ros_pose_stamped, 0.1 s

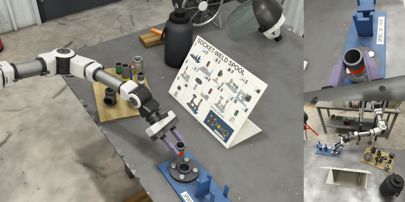R 718 -502 114, 13 -79 -60, -99 -13 -3, 32. Base. Camera 118 -1069 1045, 48 58 -66, 76 -65 -1
pose: {position: {x: 0.7177, y: -0.5024, z: 0.1137}, orientation: {x: 0.668, y: -0.593, z: 0.347, w: 0.285}}
gripper: {position: 0.0324}
base: {forward: 0.0000, left: 0.0000, turn_left: 0.000}

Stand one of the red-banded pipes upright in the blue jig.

pose: {position: {x: 0.7187, y: -0.5262, z: 0.0974}, orientation: {x: 0.658, y: -0.565, z: 0.377, w: 0.325}}
gripper: {position: 0.0005}
